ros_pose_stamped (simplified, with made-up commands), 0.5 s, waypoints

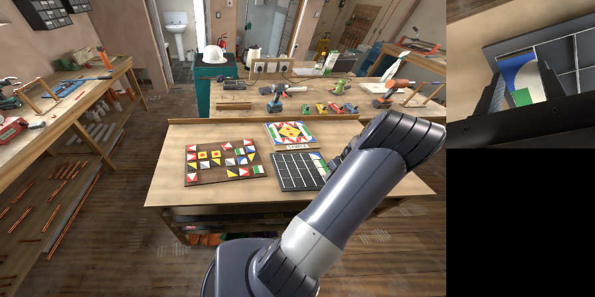R 423 -374 41, 0 -1 -100, -3 100 -1, 47. Base. Camera 21 151 674, 69 -1 -72, -1 -100 0
pose: {position: {x: 0.4232, y: -0.3740, z: 0.0412}, orientation: {x: 0.014, y: -1.000, z: 0.003, w: 0.002}}
gripper: {position: 0.0470}
base: {forward: 0.0000, left: 0.0000, turn_left: 0.000}

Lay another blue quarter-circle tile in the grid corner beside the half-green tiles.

pose: {position: {x: 0.4233, y: -0.3742, z: 0.0334}, orientation: {x: 0.014, y: -1.000, z: 0.003, w: 0.002}}
gripper: {position: 0.0412}
base: {forward: -0.0002, left: -0.0002, turn_left: 0.000}
